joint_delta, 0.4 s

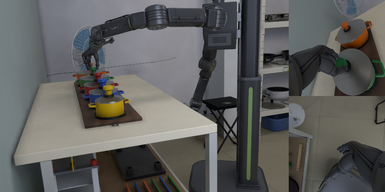R joints 7 23 -60 25 135 -11 25, 276 -276 441, 27 72 -63, 10 -68 -73, 81, tips 13 -10 103, 18 89 104, 3 90 105, -11 90 102, -24 88 86. L joints 97 45 -109 63 109 -43 -14, 675 301 981, 0 0 -100, -90 44 0, 26, tips 26 -20 104, 20 -61 105, 5 -56 104, -8 -36 47, -18 -35 42. Torso joints 728. Base. Camera 54 1670 1177, 25 -94 -24, -97 -24 -6

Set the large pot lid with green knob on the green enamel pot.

R500500500501500500501500i500500500r500500500 L499500507495506491484506t499503500i500497500m500496500r500500500l500500500 B500500500
